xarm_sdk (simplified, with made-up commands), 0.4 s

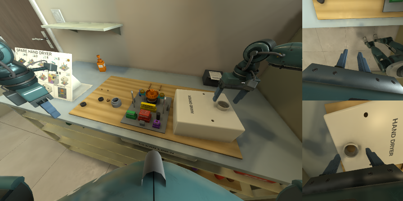R 458 -332 174, 1 0 -100, 14 99 0, 78. L 343 360 208, 0 0 -100, -49 -87 0, 31. Base. Head 1 43. Camera 112 1 485, 73 1 -68, 2 -100 0
right.set_servo_cartesian([458.0, -331.8, 174.4, 179.9, 0.4, 171.7])
right.set_gripper_position(603)
left.set_servo_cartesian([342.6, 360.0, 207.7, -179.8, 0.0, -29.5])
left.set_gripper_position(237)
base.move(0.0, 0.0, 0.0)
head.move(1.0, 43.0)

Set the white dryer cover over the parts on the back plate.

right.set_servo_cartesian([456.7, -337.3, 154.3, 180.0, 0.4, 171.7])
